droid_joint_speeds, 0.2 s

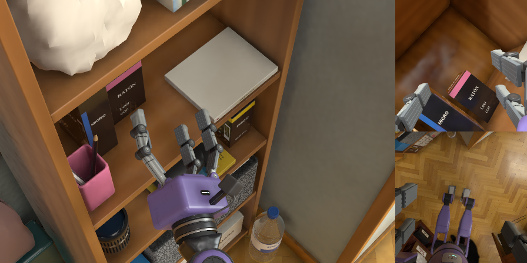R joints 154 55 -76 104 -51 99 -92, 419 33 594, 0 0 -100, 0 -100 0, 128. L joints -15 70 23 136 142 50 64, 528 463 414, 96 28 10, 28 -72 -64, 98. Torso joints 376. Camera 30 404 1267, 49 1 -87, 3 -100 0

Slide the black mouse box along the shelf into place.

[-0.01, 0.00, 0.00, 0.01, 0.00, -0.01, 0.00, 0.00, 0.99, -0.11, -0.80, -0.04, 0.16, 0.94, -0.07, 0.23, 0.003]
